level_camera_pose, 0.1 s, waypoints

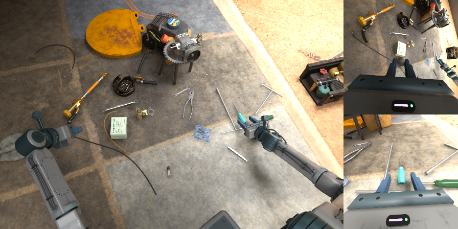R 435 1133 687, -30 50 81, 94 0 35, 55. L -313 927 493, 39 70 60, 84 -53 7, 21. Camera 1167, 5 85 53, 100 -6 0
R609783422470550581594500535055 L422732373539570560584447507021

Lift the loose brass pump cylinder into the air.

R590773434480539590598511517055 L422732373539570560584447507015
